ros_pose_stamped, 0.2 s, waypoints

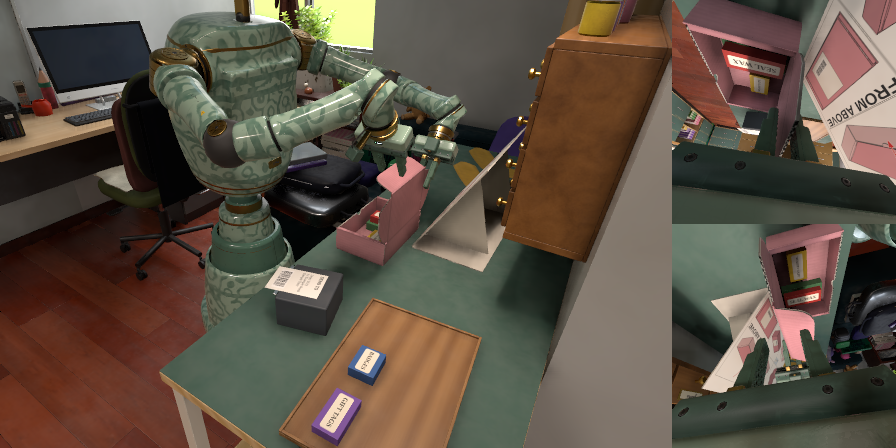R 579 -99 262, 1 51 -86, -100 1 -1, 40. L 589 86 155, -1 -64 -77, 100 -2 0, 16. Base. Camera 925 -889 629, -45 73 -52, 84 54 2
right_pose: {position: {x: 0.5786, y: -0.0985, z: 0.2620}, orientation: {x: -0.681, y: 0.683, z: 0.182, w: 0.191}}
right_gripper: {position: 0.0400}
left_pose: {position: {x: 0.5892, y: 0.0864, z: 0.1555}, orientation: {x: 0.670, y: 0.661, z: -0.243, w: 0.237}}
left_gripper: {position: 0.0157}
base: {forward: 0.0000, left: 0.0000, turn_left: 0.000}

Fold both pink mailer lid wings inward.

right_pose: {position: {x: 0.5847, y: -0.1452, z: 0.2604}, orientation: {x: -0.681, y: 0.684, z: 0.182, w: 0.188}}
left_pose: {position: {x: 0.5900, y: 0.1033, z: 0.1593}, orientation: {x: 0.677, y: 0.667, z: -0.221, w: 0.216}}
